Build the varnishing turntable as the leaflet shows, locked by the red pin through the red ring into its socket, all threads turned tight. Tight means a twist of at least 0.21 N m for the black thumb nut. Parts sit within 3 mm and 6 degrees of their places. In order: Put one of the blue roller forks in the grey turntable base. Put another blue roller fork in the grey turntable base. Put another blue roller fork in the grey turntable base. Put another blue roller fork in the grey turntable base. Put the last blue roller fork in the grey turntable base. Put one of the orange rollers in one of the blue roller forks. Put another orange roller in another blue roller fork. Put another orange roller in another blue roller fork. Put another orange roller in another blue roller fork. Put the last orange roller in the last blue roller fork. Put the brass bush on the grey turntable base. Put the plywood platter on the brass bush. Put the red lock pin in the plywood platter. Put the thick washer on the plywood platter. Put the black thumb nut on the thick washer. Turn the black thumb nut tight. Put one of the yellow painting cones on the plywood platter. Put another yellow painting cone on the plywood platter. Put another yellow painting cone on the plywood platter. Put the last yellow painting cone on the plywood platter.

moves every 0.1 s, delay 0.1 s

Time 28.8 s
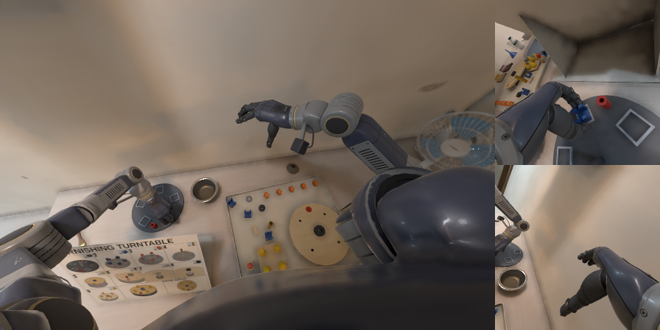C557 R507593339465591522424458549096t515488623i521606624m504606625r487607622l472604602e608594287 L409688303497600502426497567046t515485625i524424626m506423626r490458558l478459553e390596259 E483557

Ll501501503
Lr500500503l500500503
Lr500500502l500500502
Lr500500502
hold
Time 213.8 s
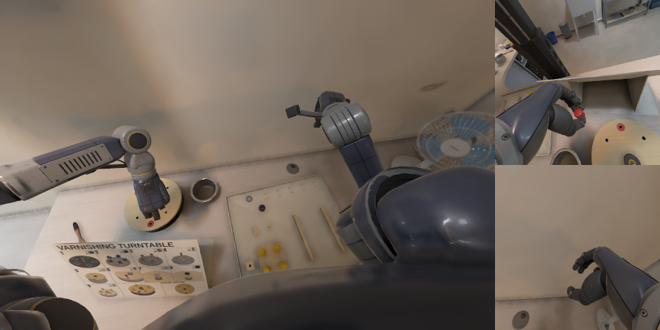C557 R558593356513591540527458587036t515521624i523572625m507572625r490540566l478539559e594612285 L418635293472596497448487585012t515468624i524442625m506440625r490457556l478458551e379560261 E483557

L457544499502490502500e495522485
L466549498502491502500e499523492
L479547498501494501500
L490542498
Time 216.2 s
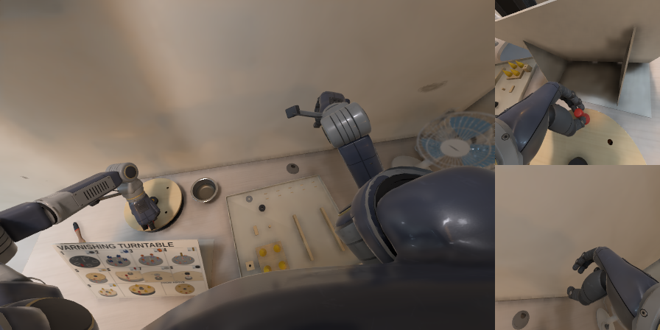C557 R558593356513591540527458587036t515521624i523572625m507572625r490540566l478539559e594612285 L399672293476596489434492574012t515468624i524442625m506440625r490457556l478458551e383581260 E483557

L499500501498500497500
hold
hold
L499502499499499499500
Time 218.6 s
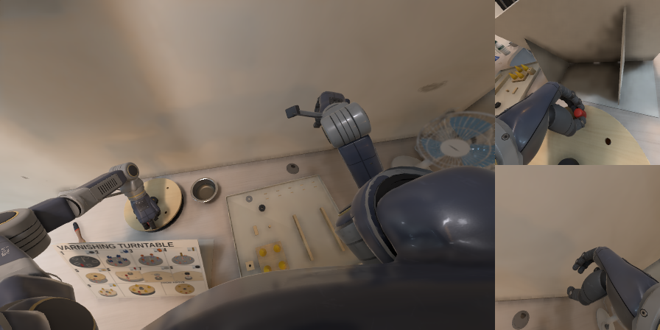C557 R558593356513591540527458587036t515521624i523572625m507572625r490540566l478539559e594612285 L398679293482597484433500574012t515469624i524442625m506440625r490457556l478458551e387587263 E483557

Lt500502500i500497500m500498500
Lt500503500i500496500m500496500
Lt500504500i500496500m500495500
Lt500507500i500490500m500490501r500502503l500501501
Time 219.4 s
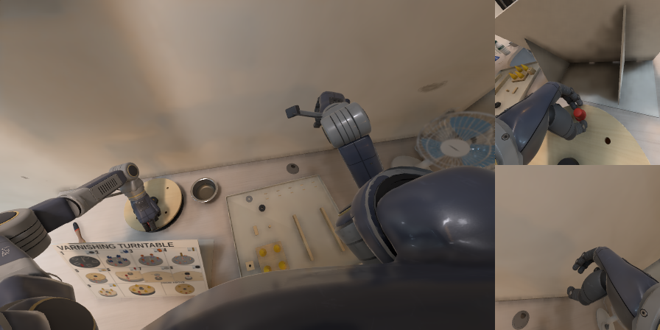C557 R558593356513591540527458587036t515521624i523572625m507572625r490540566l478539559e594612285 L398679293482597484433500574032t515476624i524430625m506429624r490459561l478460555e387587263 E483557

L501500499m500495502r500500502
L501499499r500500502
L500498499m500497502r500500502l500500502
L500496499r500500502
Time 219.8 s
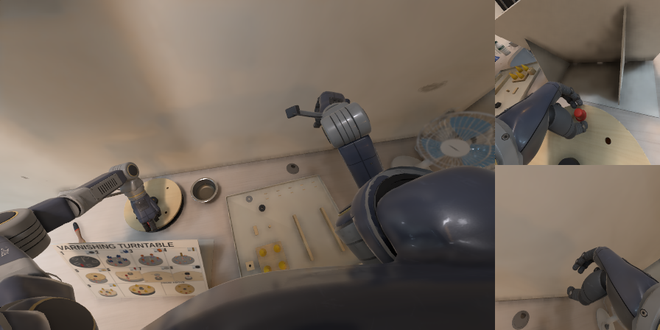C557 R558593356513591540527458587036t515521624i523572625m507572625r490540566l478539559e594612285 L398678293482597484433500574034t515477625i524430625m506426626r490460563l478460557e387586263 E483557

L500492499m500500501r500500502
L500487499m500503499r500500502l501500501e496491501
L500485499m500504499
L500485499
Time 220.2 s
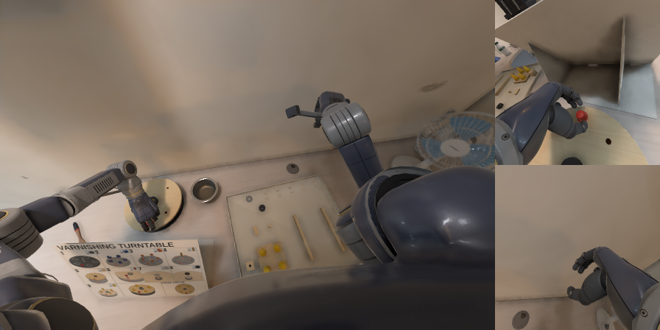C557 R558593356513591540527458587036t515521624i523572625m507572625r490540566l478539559e594612285 L398673293482597484433500574033t515477625i524430625m506428626r490459566l479460559e385583262 E483557

L501491499l500501501
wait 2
L500499499
hold
Lt500504500i499495501m500504497
Lt500514501i497483502m499517486
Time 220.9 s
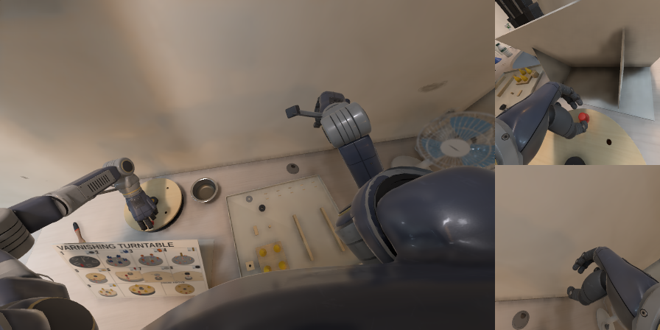C557 R558593356513591540527458587036t515521624i523572625m507572625r490540566l478539559e594612285 L398671293482597484433500574033t515477625i524429625m506429625r490460566l479461560e384582261 E483557

Lt500526500i494473500m499526469
Lt500529498i493475498m500521461
Lt500521497i494483496m501509470
Lm501501482
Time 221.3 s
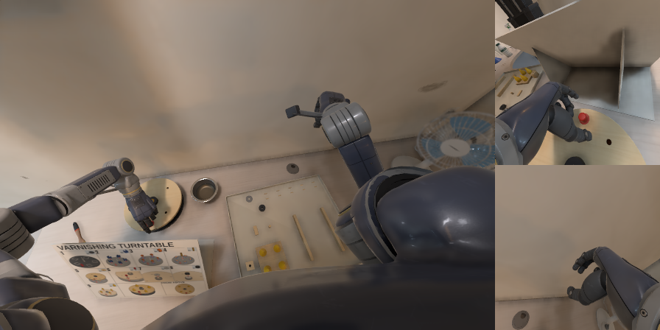C557 R558593356513591540527458587036t515521624i523572625m507572625r490540566l478539559e594612285 L398671293482597484433500574063t515506624i517399625m505457587r490460566l479461560e384582261 E483557

Li499497499
Lm500500496
hold
hold
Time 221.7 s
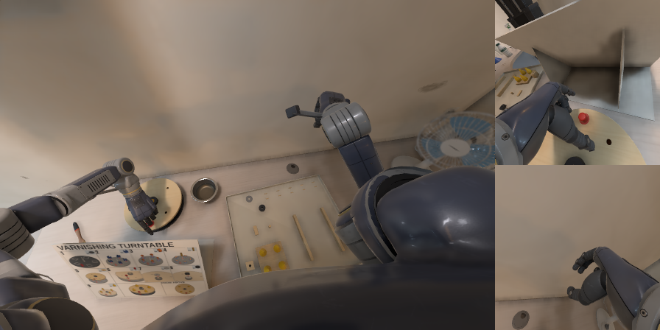C557 R558593356513591540527458587036t515521624i523572625m507572625r490540566l478539559e594612285 L398671293482597484433500574072t515512623i515394624m506457575r490460566l479461560e384582261 E483557

L507500501t500490501i500504501
L515500503501498499500t500484501i500511501
L524500507501496499500t500485497i500513501
L532500509501495499500t500488491i500513494e506504509
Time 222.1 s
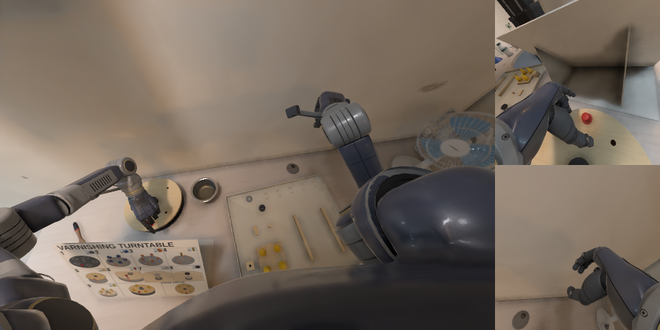C557 R558593356513591540527458587036t515521624i523572625m507572625r490540566l478539559e594612285 L403671294483597484431500573055t515500624i515404625m506457575r490460566l479461560e385583262 E483557

L543501513502494498500t501487484i500513487e509506512
L551501516503493497500t501492488i501512484e511508512
L556502517503492497500t500495492i500503492e514510514
L558502517504492497500t499499498i500501497e515511515
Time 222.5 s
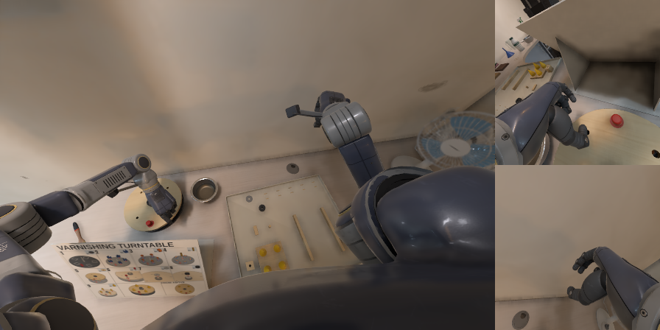C557 R558593356513591540527458587036t515521624i523572625m507572625r490540566l478539559e594612285 L422672301487598485425500566031t516485609i516421610m506457575r490460566l479461560e390586268 E483557

L559503517504491497500t500497500i500501501m500500499r500500499l500500499e517511516
L559503517504491497500t500499499i500502497m500500499r500501500e520511517
L558504517504491498500t500498499i500502499r500500499e522511517
L558505517504491498500t500495499i500505499m500500497r500500497l501499498e525512518
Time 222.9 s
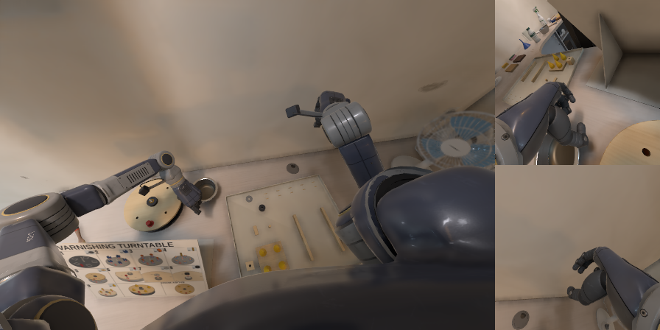C557 R558593356513591540527458587036t515521624i523572625m507572625r490540566l478539559e594612285 L448674309493599489417500555028t516483607i516422608m506457574r490460566l478461559e398591275 E483557

L558506518504492497500t500501500i500500499m500500501r500500501l501500500e527512518
L558507518504492497500l500500501e530511518
L558509517504491498500m500500502r500500502e532510518
L557511517505491498500i500499500e535510517
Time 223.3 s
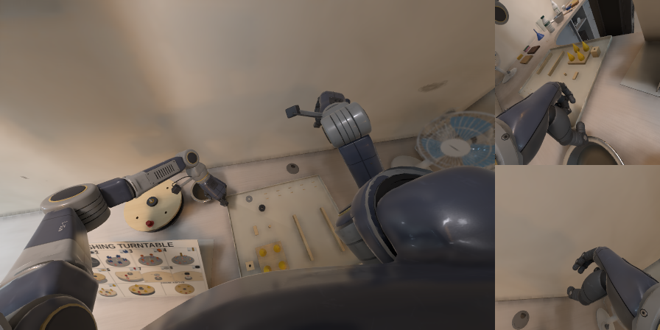C557 R558593356513591540527458587036t515521624i523572625m507572625r490540566l478539559e594612285 L474677317497600493410500544028t516483607i516423607m506457574r490460566l479461559e411595283 E483557

L555514517505492498500e538510514
L551516516504492498500e541510512
L541519512503494499500
L529521508503496499500
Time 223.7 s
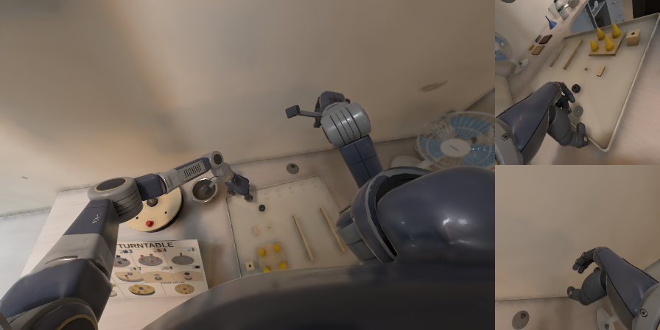C557 R558593356513591540527458587036t515521624i523572625m507572625r490540566l478539559e594612285 L499684325499600498405500533029t516484607i516423607m506457574r490460566l478461560e428600288 E483557

L516520505503497499500
L505516502
L500509500
hold
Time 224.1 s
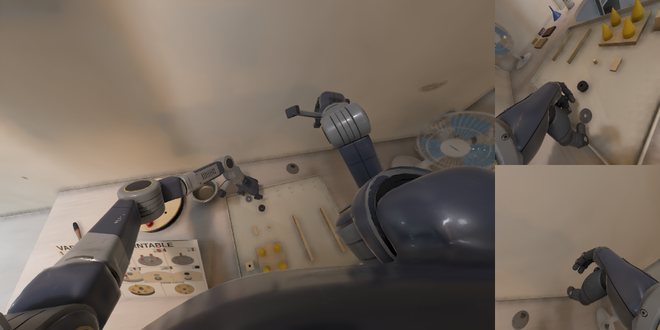C557 R558593356513591540527458587036t515521624i523572625m507572625r490540566l478539559e594612285 L503691327500600500405500530029t516484607i516423607m506457574r490460566l478461560e435603288 E483557

hold
hold
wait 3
L499498499
hold
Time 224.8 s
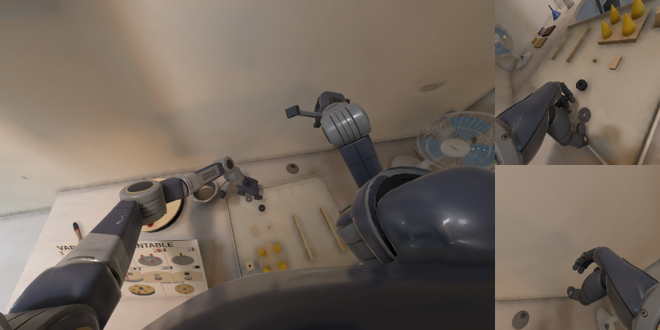C557 R558593356513591540527458587036t515521624i523572625m507572625r490540566l478539559e594612285 L503691327500600500405500530029t516484607i516423607m506457574r490460566l478461560e435603288 E483557

hold
L499500498
hold
L500505499
L500510499
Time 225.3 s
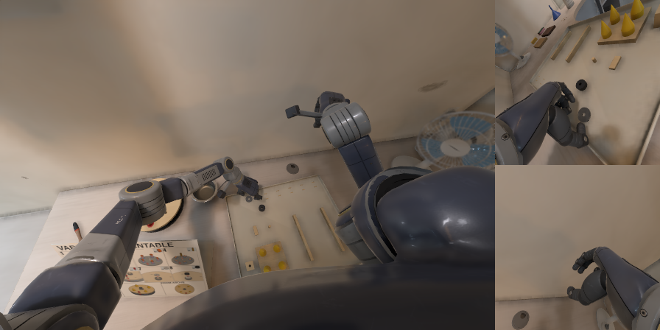C557 R558593356513591540527458587036t515521624i523572625m507572625r490540566l478539559e594612285 L503693327500600500405500530029t516484607i516423607m506457574r490460566l478461560e436603288 E483557

L500513498
L499513498
L499511498
L499508499
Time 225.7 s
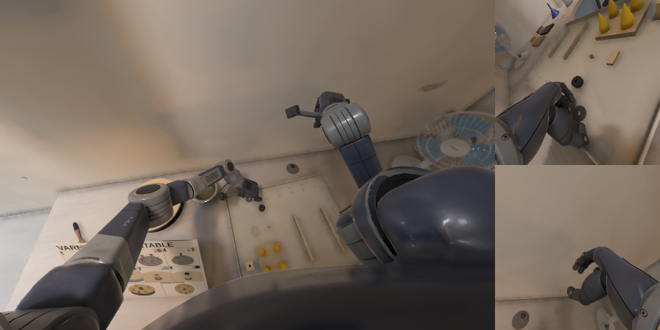C557 R558593356513591540527458587036t515521624i523572625m507572625r490540566l478539559e594612285 L503698326500600500405500530029t517483607i516423607m506457574r490460566l478461560e440606287 E483557

hold
hold
hold
Lt498495499i500504500
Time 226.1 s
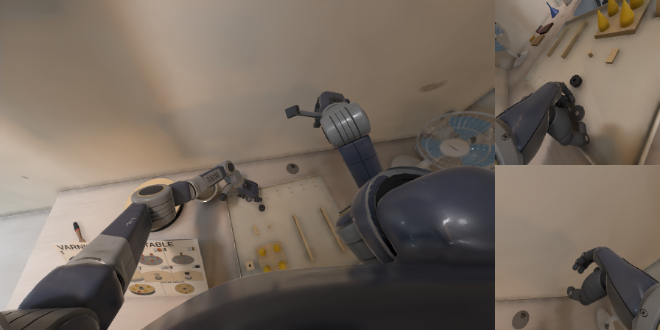C557 R558593356513591540527458587036t515521624i523572625m507572625r490540566l478539559e594612285 L504698327500600500405500530029t518483607i516423607m506457574r490460566l478461560e441606287 E483557

Lt499494499i500505500
Lt499495500
Li500504500
Lt500500501i500504501
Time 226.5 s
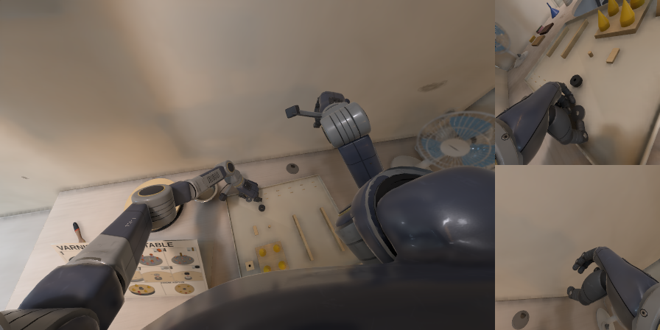C557 R558593356513591540527458587036t515521624i523572625m507572625r490540566l478539559e594612285 L504698327500600500405500530022t517478606i516426607m506457574r490460566l478461560e441606286 E483557

Lt499504500i500504501
Li500504501
Li501505500
L497502499i501505500
Li501505500
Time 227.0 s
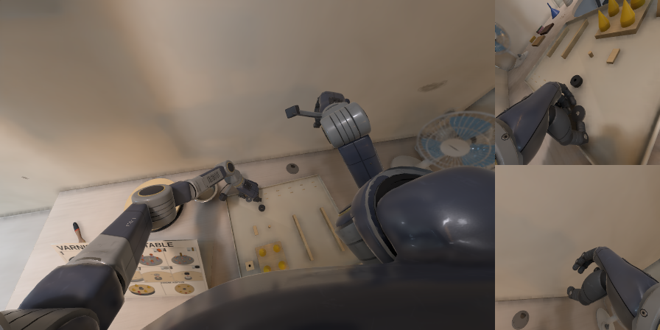C557 R558593356513591540527458587036t515521624i523572625m507572625r490540566l478539559e594612285 L504698327501600500405501530022t517481606i517431607m506457574r490460566l478461560e441606286 E483557

Li500505500
hold
Li500504501
Lt500501500i500501500
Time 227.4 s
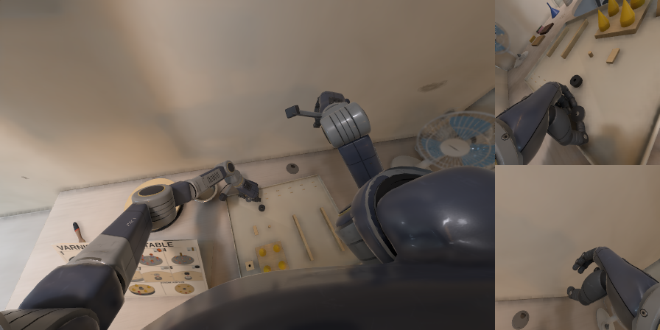C557 R558593356513591540527458587036t515521624i523572625m507572625r490540566l478539559e594612285 L504698327500600500405500530020t516480606i518435607m506457574r490460566l478461560e441606287 E483557

Lt500498500i500503499m500500498r500500498l501500498
Lt500497500m500500497r500500497
Lm500500497r500500497l501500497
L498497499t500497499i501504499m500500497r500500497
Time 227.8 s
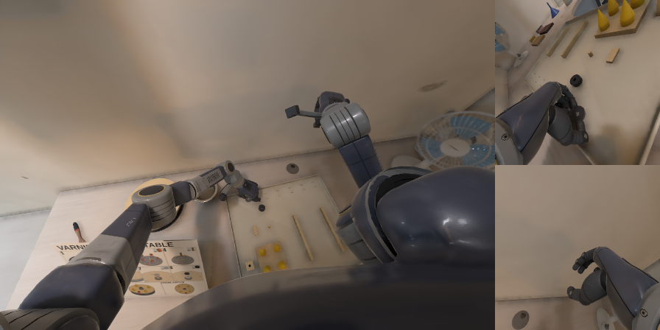C557 R558593356513591540527458587036t515521624i523572625m507572625r490540566l478539559e594612285 L503698327500600500405500530018t517479606i518435607m506457571r490460564l479461557e441606287 E483557

L498492499m500500497r500500497l500500498
L499486499t500499500m500500497r500500497l500500498e488493504
L497482498t499500500i500504499m500500497r500499498l500499498e485491505
L490481498m500499498e479492502
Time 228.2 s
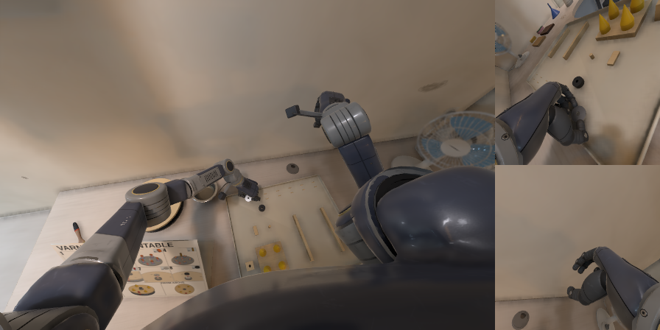C557 R558593356513591540527458587036t515521624i523572625m507572625r490540566l478539559e594612285 L503693327500600500405500530018t517479607i518435608m506457568r490460560l479461554e436604287 E483557

L481483497500499501500i500503499m500499500e474493499
L472485496500498502500m500500501e469493496
L466486495500498502500e467492493
L461487495501498502500e465492490
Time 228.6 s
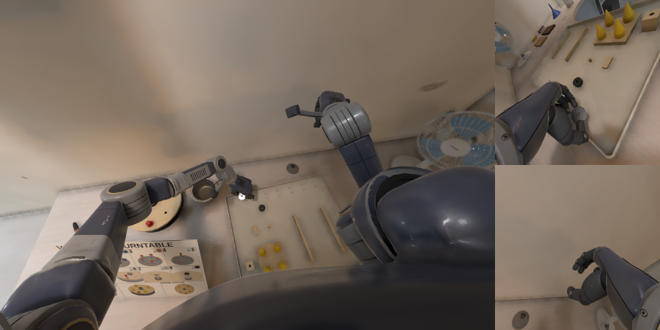C557 R558593356513591540527458587036t515521624i523572625m507572625r490540566l478539559e594612285 L492687326498600501404498528018t517479607i518436608m506456568r491459560l479460554e422600286 E483557

L457487496501498502500e465491488
L453487495500497503500e465491485
L448487494500497503500t500498499l500500501e465489483
L444488494500497503500t500497499i501504499r499499500e465488480
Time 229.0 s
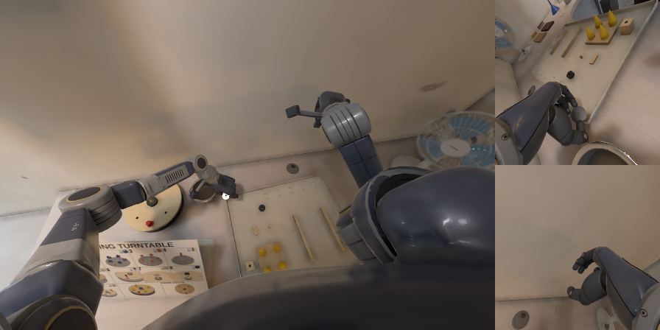C557 R558593356513591540527458587036t515521624i523572625m507572625r490540566l478539559e594612285 L471681324494600502403494524018t517479607i518436608m506456568r491459560l479460554e406596279 E483557

L441488494501497504500t500496499m500500499r499499499l500500499e467488478
L440489494501496504500i501506498m500499498e470488477
L440489493500496504500t500497498r500499498l500499498e473487477
L440489494500497504500i501506497m500500498e477488477
